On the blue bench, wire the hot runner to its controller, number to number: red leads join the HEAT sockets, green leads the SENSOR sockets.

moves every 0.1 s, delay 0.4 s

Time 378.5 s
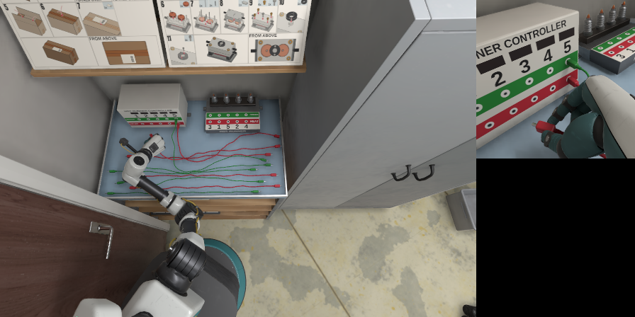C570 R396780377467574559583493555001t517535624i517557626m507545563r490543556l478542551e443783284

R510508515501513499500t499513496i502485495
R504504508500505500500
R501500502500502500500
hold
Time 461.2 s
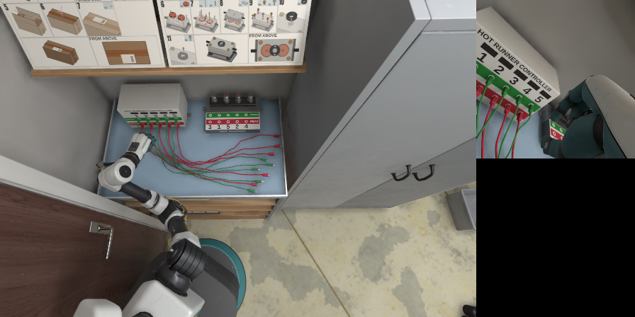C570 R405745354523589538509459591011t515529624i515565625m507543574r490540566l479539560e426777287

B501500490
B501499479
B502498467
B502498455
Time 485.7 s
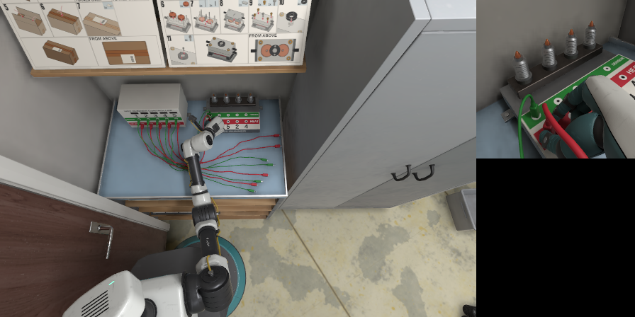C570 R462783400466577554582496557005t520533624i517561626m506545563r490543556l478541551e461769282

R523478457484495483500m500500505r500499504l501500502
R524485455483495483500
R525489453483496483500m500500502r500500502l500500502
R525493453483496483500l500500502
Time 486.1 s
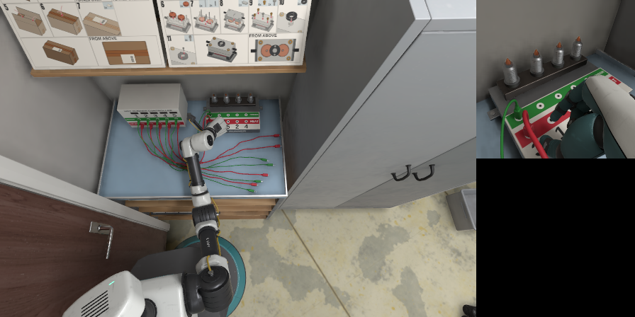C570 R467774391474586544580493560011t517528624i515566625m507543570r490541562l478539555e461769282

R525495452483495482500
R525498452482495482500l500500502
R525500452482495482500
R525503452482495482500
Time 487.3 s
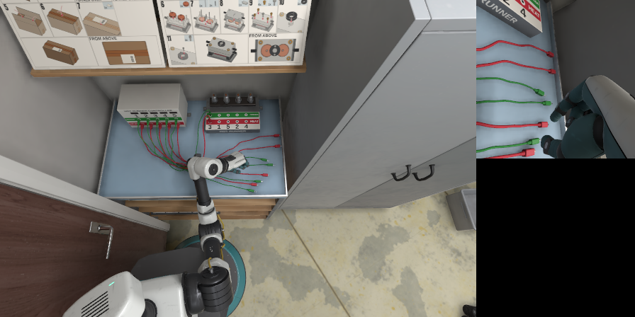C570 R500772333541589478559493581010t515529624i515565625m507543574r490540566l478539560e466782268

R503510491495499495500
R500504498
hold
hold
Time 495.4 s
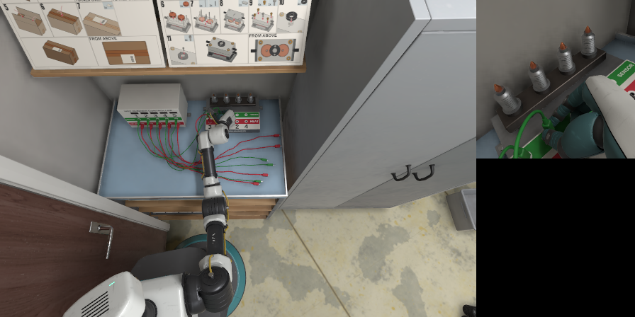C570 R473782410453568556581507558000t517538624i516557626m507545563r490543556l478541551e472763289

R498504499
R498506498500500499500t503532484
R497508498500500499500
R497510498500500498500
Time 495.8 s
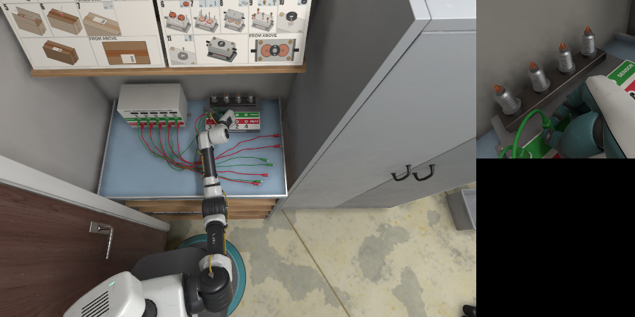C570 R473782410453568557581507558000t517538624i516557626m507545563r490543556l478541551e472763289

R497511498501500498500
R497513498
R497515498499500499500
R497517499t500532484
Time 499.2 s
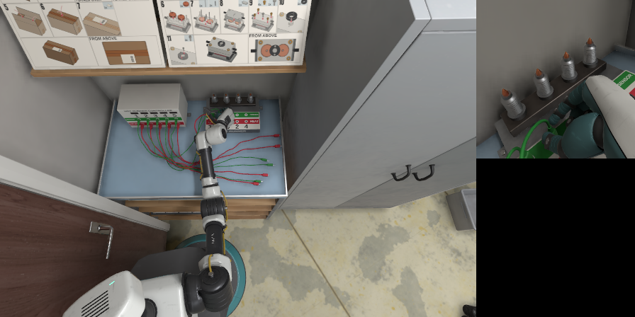C570 R473779410458569559581500558002t515534624i516559625m506544574r490541566l479539560e470764288

R499500499t500506497i501493497m500500498r500500498l500500499
R499501499t501511496i502489496m500500497r500500497l501500497
R499502498t501512496i502489496m500500497
R499503498m500500497r500500497l501501497
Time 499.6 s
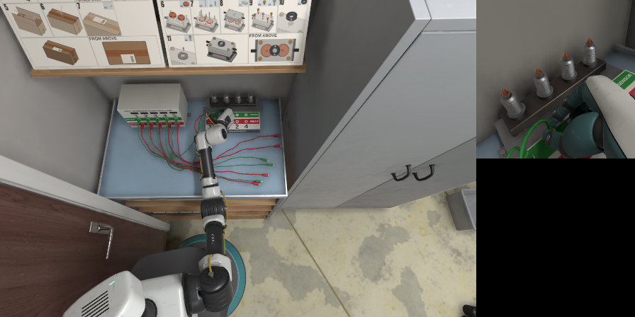C570 R473779410458569559581500558000t515537625i516556626m506544574r490541566l479539560e470764288

Rt500512496i501487495m500500497r500500497l501501497
R499503499500500500500m500500497
Rm500500497r500500497l500500498
Rm500500497l500500498
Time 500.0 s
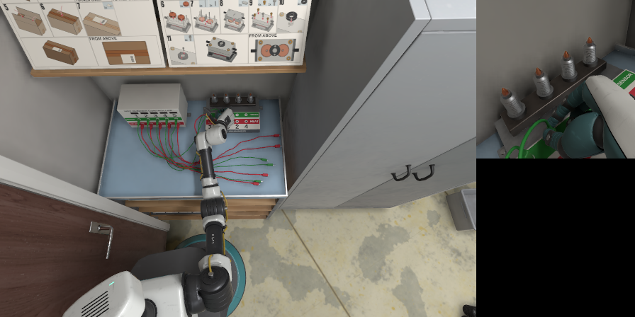C570 R473780410458568559581500558000t516538624i517555626m506544571r490541563l479539557e470764288

Rt501516494i503484493m500500497r500501497
R499504498t502526488i505475487m500500497l500501499
R499505498t504533484i507468482l500501499
R499506499t504533483m500501498r499501499l500501499
R499507499m500501498r499501499l500501499
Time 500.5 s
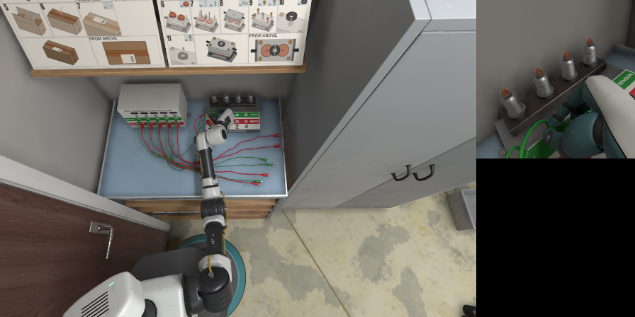C570 R473780410458568560581499558000t516538624i516554625m506544567r491541559l479540554e470764288

R499509499r499501499
R499511498
R498513498
R498515499
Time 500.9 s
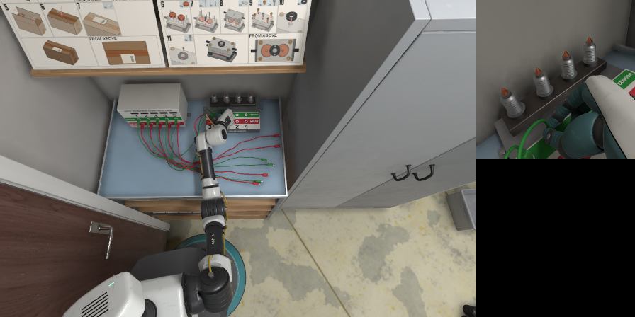C570 R473780410458568560581499558000t516538624i516554625m506544564r490542557l479541552e471764288

R498515499
hold
hold
R498505499499500500500t502529486i506471484m500500501
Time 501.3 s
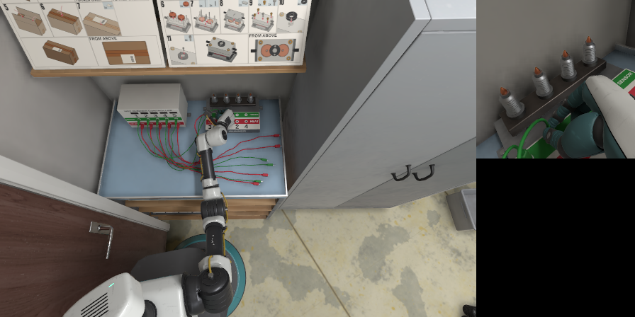C570 R473780410458567561581499558000t517539624i516554625m506545563r490542557l478542551e471765288

R498497498500500500500t500514494i503486493m500500503r500498502l500500501
R498495499t499497499i500504499m500497507r500498506l501498506
R499493499500500499500t498490501i498511500m500498509r500498508l501498504
R501489497498499494500t499489501i497511500m500499508l500499503
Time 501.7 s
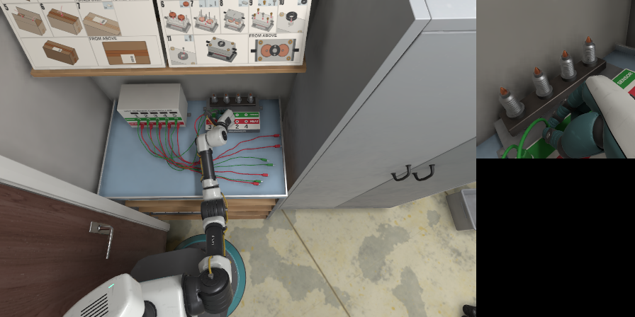C570 R473780410457567561581498558000t517539624i517554625m506545563r490542557l478542551e471765288

R505487494496498489500t499491501m500500502r500500504l500500502
R511485490493497482500t500497500i499502500m500501502
R518485486490496477500
R525486480487495474500t500501500l500500502
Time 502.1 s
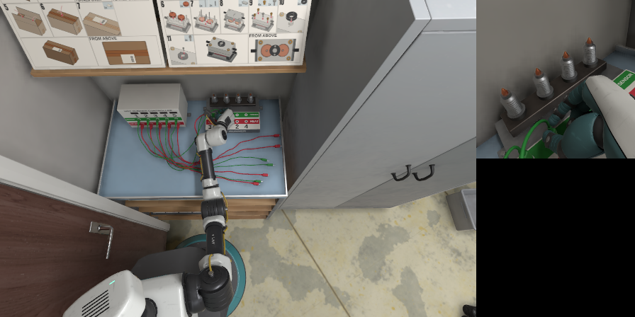C570 R473779410458568561581498558003t515533624i516560625m506543571r490540563l479540556e471765287

R530490474486495474500
R534495469486495475500
R536498466486495476500
R537499464485496477500l501499500
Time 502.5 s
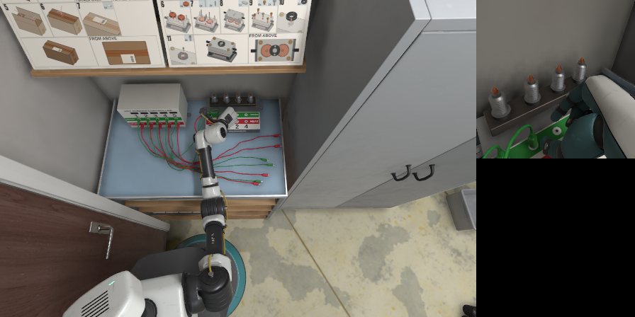C570 R479775406476583550576484563012t515528624i515565625m507544574r490540566l478540558e470764288

R536502463485496478500
R536504463484497479500
R536505463484497480500
R535505462482497480500
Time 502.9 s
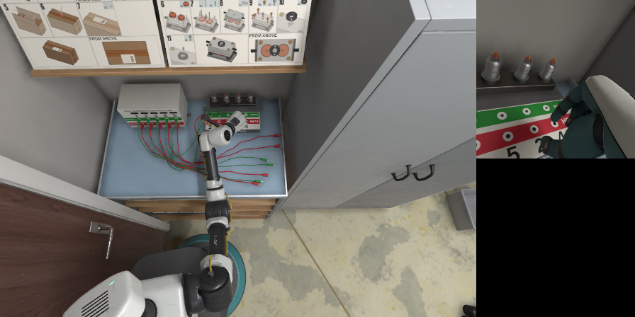C570 R495774392504595532563473572011t515528624i515565625m507544574r490540566l478540559e475767286

R534507461481497480500
R530508462480497480500
R526509464478497481500
R518509469477498481500
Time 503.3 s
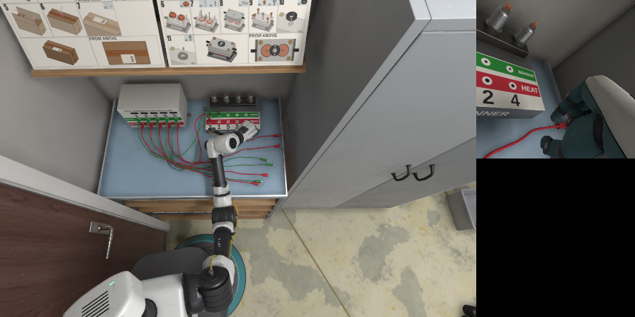C570 R511776377531595511552473581011t515528624i515565625m507544574r490540566l479539559e481772281

R510509475477499483500
R502507484482499487500
R498502492488499492500
R497500497494500496500
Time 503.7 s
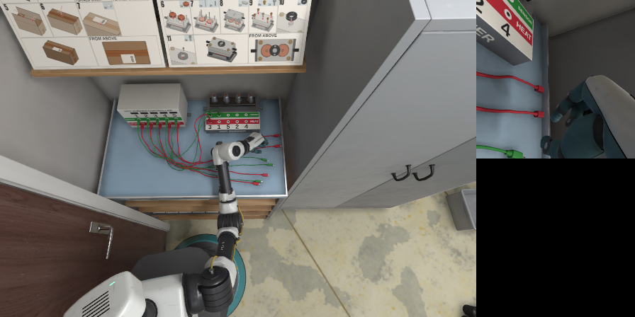C570 R524779361555582487543486589011t515528624i515565625m507544574r490540566l479539559e487777275

hold
hold
hold
hold
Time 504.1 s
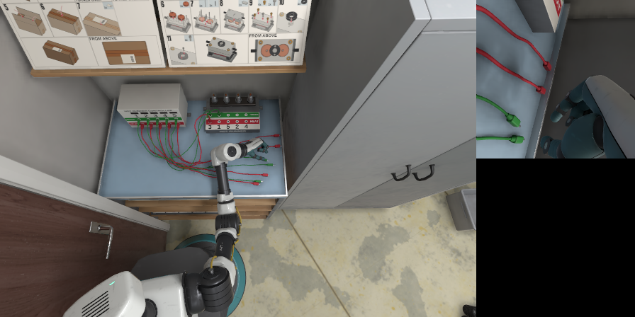C570 R525782355568568471540500592011t515528624i515565625m507544574r490540566l479539559e484778274

R500509499
R500520498
R500529498
R500529499501500499500
R500523499
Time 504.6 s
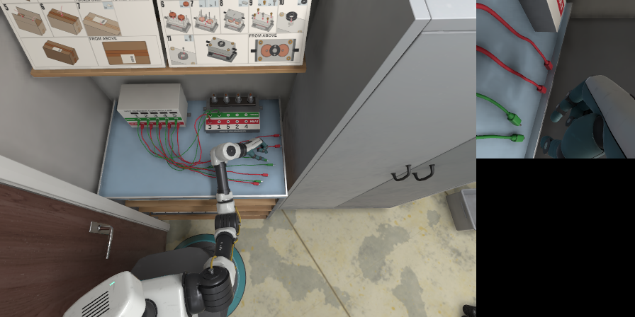C570 R525782355568567470541500591011t515528624i515565625m507544574r490540566l479539559e484778275

R500513499
R499504499
hold
hold
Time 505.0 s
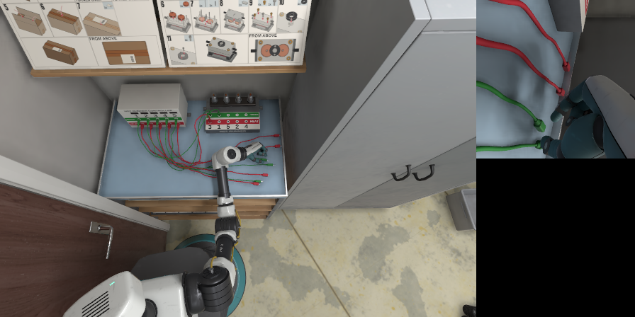C570 R526794355568567470541500591011t515528624i515565625m507544574r490540566l479539559e484780271

Rt501503500i500498500
Rt501507499i501494499m500500497r500500497l500501498
Rt502515496i502486496
Rt503525491i504476491m500500497r500500497l501500497
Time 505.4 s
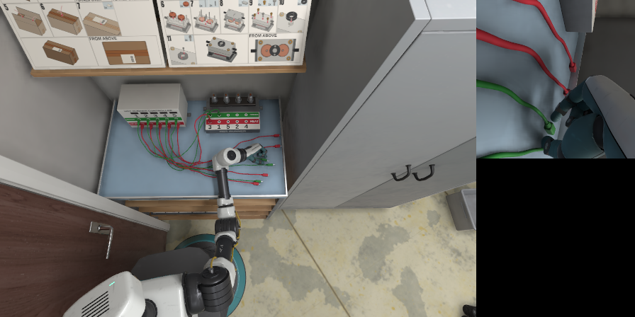C570 R526796355568567470541499591011t514529624i515565625m507544574r490540566l479539559e484781270

Rt504529486i505472486m500500497r500500497l501500498
Rm500500497l501501498
R500495499502500502500t504527487i505473486m500500497r500500497l500500498
R500490500505500505500m500500497r500500497l500500498
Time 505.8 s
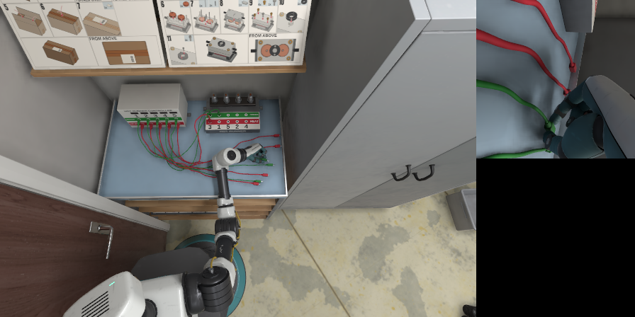C570 R526796355568567470541499591000t515536623i516559624m507544571r490540564l479540557e484781270

R499482506510501509500t504523489i504475488m500500497l500500498
R495474514516503514500t503516494i502482493m500500497r500501497l500501498
R488470523519504518500t502508497i501489496m500500497l500501498
R481471530520504520500m500500497r500501498l500501498
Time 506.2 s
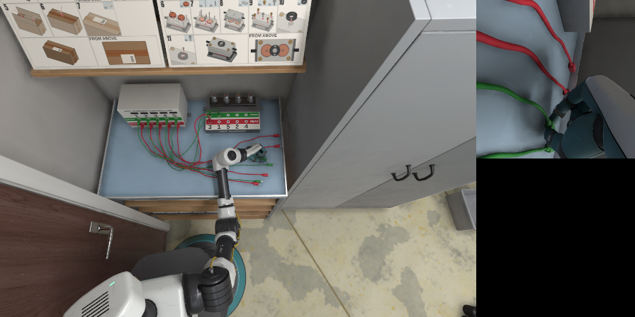C570 R526796355567568471541499591000t515539622i517558624m507544568r490540561l479540555e484781270

R476474535519504520500t502509497m500501498r500501499
R473477538517505519500t502512496i502488496l500501499
R471481538516505518500
R470483538515505518500t501512496r500501499
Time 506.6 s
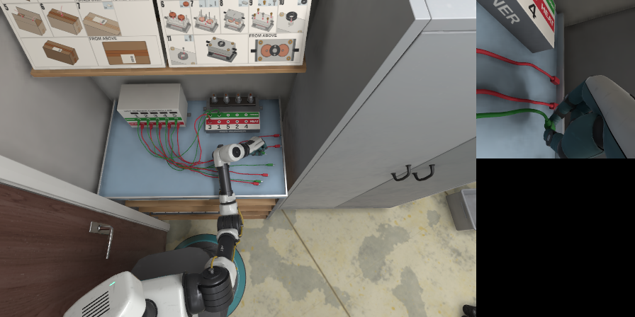C570 R522787363550585486546488588000t515537623i516559624m507544564r490541557l478541552e486779273

R469485538515505519500t502515495i503485495
R469486538514505519500t502519493i503482493r500502499
R469489537514506520500t503522491i504479490
R469491537515506521500t503525489i504475488
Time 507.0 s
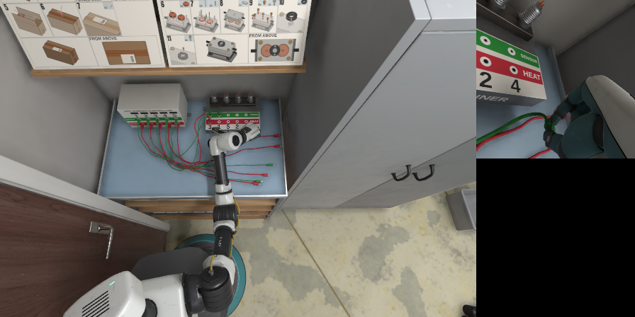C570 R511780379526597505556481581000t515537623i516558624m507545563r490541557l478542551e483771283

R471493534515507523500t504527487i505473486
R473496529514507524500t505529485i506472485
R478499522513507524500t505530485i505471484
R484502514513507524500
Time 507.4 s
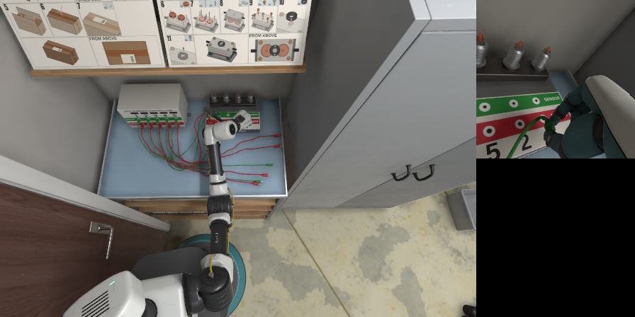C570 R497775396500597523567483572000t515538623i516558624m507545563r490543556l478542551e477762290

R490504507511506522500
R496504501508504516500t505527488i505473487
R499502498505502509500t504520492i503480491
R499500497502501504500t504512496i502487496m500500499r499500499
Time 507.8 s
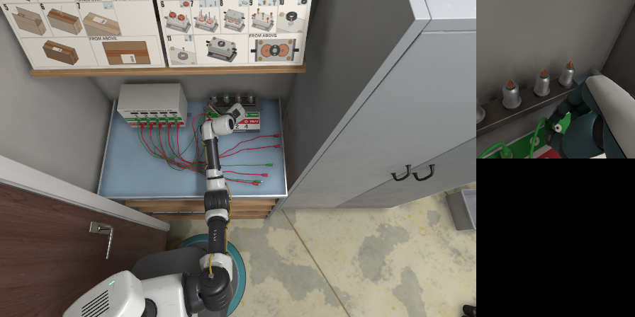C570 R486774408472586542578494563000t514538623i517558624m507545563r490543556l478542551e475756294

R499498498
hold
hold
hold
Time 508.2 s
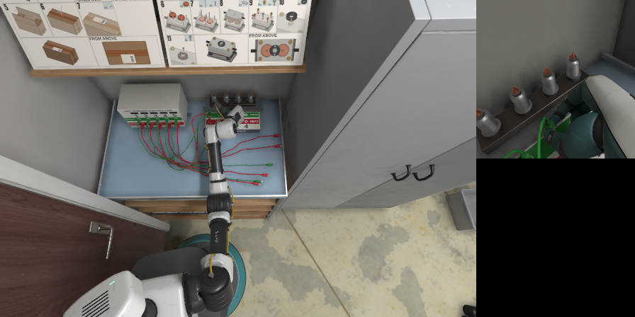C570 R484776410458574552581504559000t514538623i516558624m507545563r490543556l478542551e477760292

hold
hold
R500499498
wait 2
R499497499
hold
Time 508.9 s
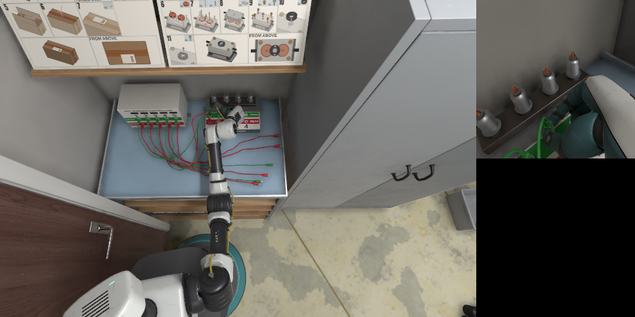C570 R484776410458574552581504558000t516537623i517558625m507545562r489543555l478542551e477760292

R499499499
R498505499501500501500
R498510499502501501500
R498511499502501501500
R499507499
R499505498
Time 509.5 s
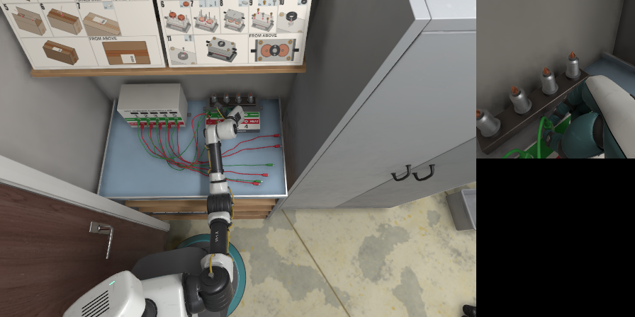C570 R484776410458574552581504558000t516537623i517558625m507545562r489543555l478542551e477760291

R499504498
R499503498
hold
Rt502517494i502484493m500500501r500500501
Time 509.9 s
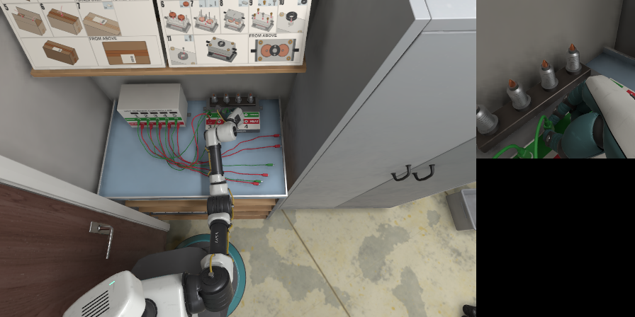C570 R484780410458573554581504558000t516537623i517558625m507545562r489543555l478542551e477762290

Rt502520492i502480491
R499500499t503523490i504477489
R499501499t503528487i505473486
R499502499500500499500t504531485i506471484
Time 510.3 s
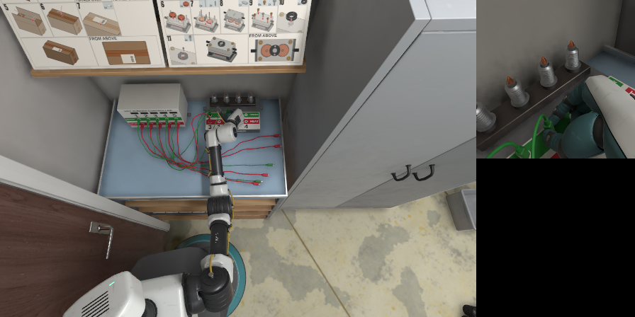C570 R484782410458572555581504558000t516537623i517558625m507545562r489543555l478542551e477762290

R498504498501500499500
R498506498501500498500
R498507498501500498500
R498508498501500498500
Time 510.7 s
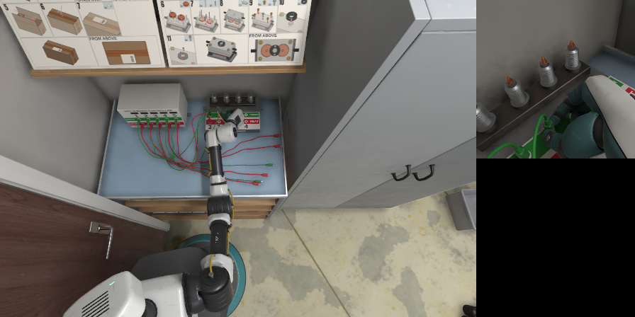C570 R484782410458572555581504558000t516537623i516557625m507545562r490543556l478542551e477762290

R498509498
R498511498500500499500
R498513499
R498515499499500499500
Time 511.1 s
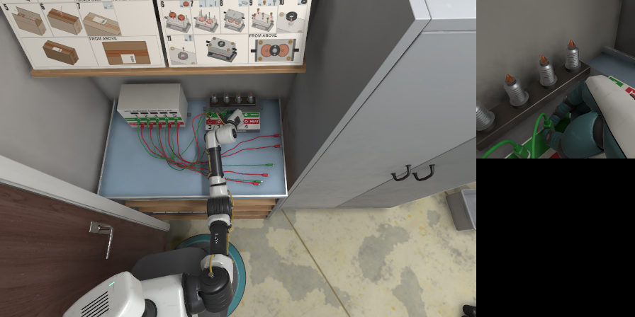C570 R484783410460572556582501558000t517538623i517557624m507545563r490543556l478542551e477763289

R498512499t500530485
hold
hold
R498503500499500500500t499516494i502485494
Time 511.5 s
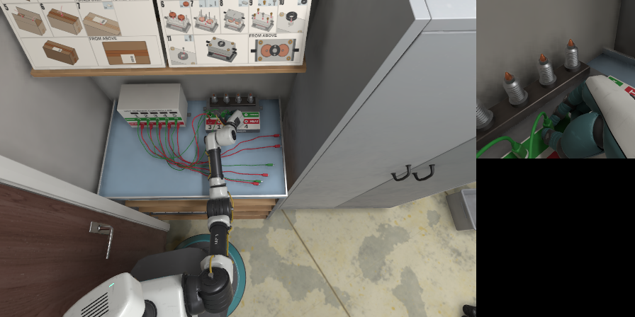C570 R484785410461572558582498558000t518538623i517557624m507545563r490543556l478542551e477764288

R498496500500500500500t501500500i500499500
R498494500t500498500i500502500
R499493498t501496500i500504500
R501487494499500499500
R504480488498499496500
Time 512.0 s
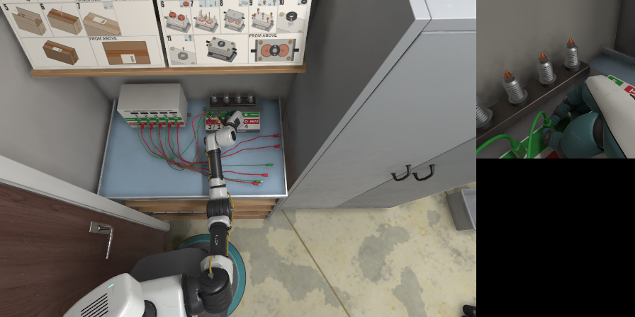C570 R484784410461571558582497558000t518537623i516557624m507545563r490543556l478542551e477765288

R509473476493496490500t499497500m500499504r500498503l500499503
R513470464488494484500t498497501i500502501r500497504
R516472455485492480500t497497501i499502501m499499508r500498506l501498506
R517478450484491478500m499500505r500500504l501499503
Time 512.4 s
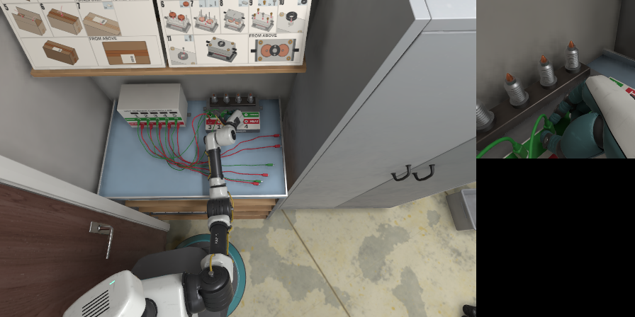C570 R484783409461572558582497558005t518533624i516561624m507545563r490543556l478542551e477765288

R517485447483491477500i499501500r500500503l500500503
R516489446483491476500m500500502r500500502l500500502
R516494445482491476500m500500502r500500502
R516498445482491476500m500500502r500500502
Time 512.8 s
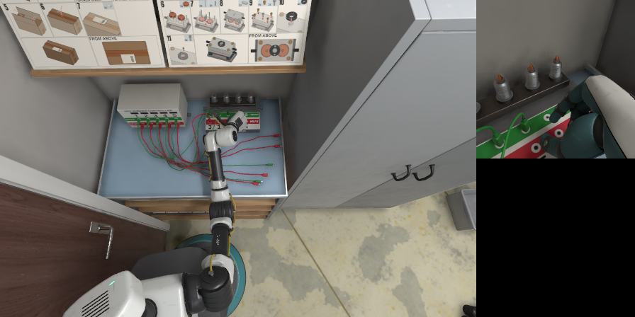C570 R490772396473585545576491564009t517530624i516563625m507544567r490540560l478540554e479768285

R516500445482491476500m500500502r500500502l501500501
R515503445482491476500m500500502
R515506445482491476500m500500502
R515509446481491475500l500499501
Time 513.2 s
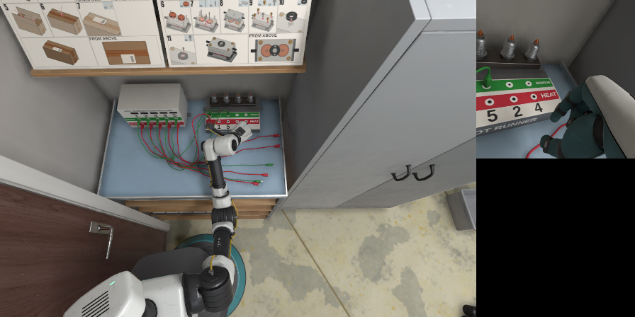C570 R498769374499598522563484576010t516529625i515565625m506543571r490540564l478540558e481773280

R514512447481491475500
R513516449481491475500
R511520456483492476500
R508522464484493479500
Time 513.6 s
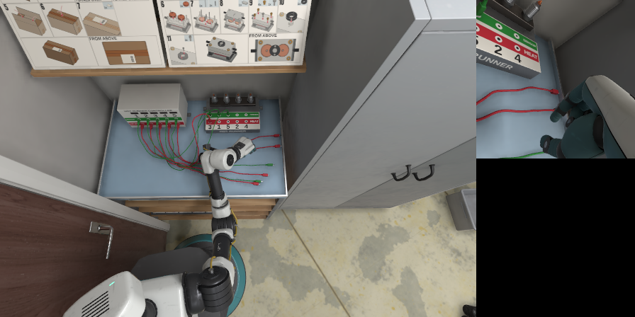C570 R505770351530595500548485587010t516529625i515565625m506543574r490540566l479540559e480780272

R505518477489495486500
R502511490495498493500
R500504497
hold
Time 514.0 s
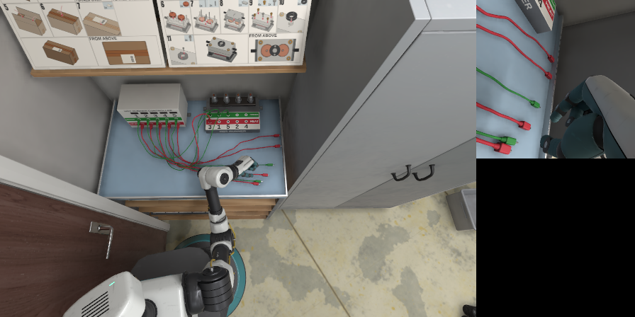C570 R512776331561578483533494594010t516529625i515565625m506543574r490540566l478539560e478789257

hold
hold
hold
R499499500
